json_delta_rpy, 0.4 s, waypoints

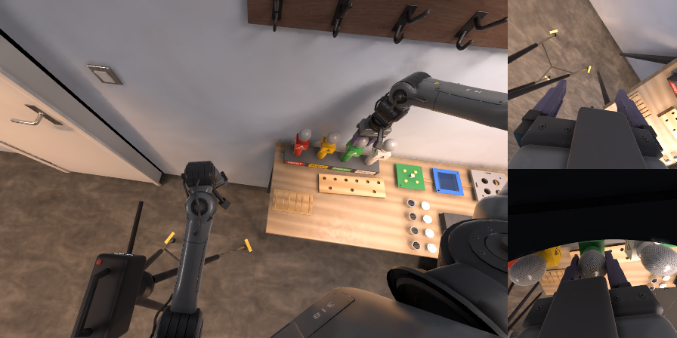R 329 -601 220, 0 0 -100, -56 -83 0, 46. L 462 -11 241, 12 0 -99, 0 -100 0, 94. Base. Camera 207 -29 966, 31 -19 -93, -53 -85 0

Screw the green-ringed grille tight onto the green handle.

{"right": {"rotation": {"roll": -0.1, "pitch": 0.0, "yaw": -37.8}, "grip": 0.65}, "left": {"position": {"x": -0.1, "y": -0.2, "z": 0.0}}, "base": {"forward": -0.1, "left": -0.2, "turn_left": 0.0}}
